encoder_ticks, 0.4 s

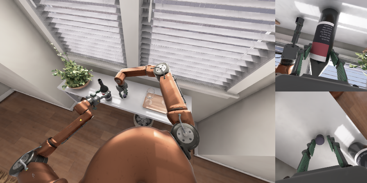R joints 91 44 -101 73 -77 66 -150, 629 -134 29, 0 0 -100, -24 97 0, 50. L joints 50 52 -61 112 30 -27 38, 680 22 142, 58 -69 -42, 76 64 0, 73. Torso joints 373. Camera 103 -32 862, 50 -25 -83, -45 -89 0
3084,2548,904,2876,1177,2795,336,50,2613,2642,1354,3326,2386,1744,2484,73,373

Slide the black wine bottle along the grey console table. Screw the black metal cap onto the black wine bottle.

3085,2556,904,2889,1174,2793,342,53,2614,2643,1354,3327,2387,1743,2485,64,373
